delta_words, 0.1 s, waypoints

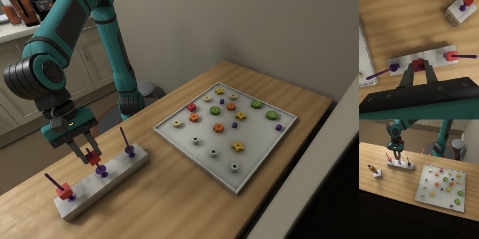R -263 405 294, 24 94 -25, -72 0 -70, 26. Camera 540, -4 70 72, 100 6 0

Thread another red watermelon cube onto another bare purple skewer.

R down 47 tipaway 0 close 2
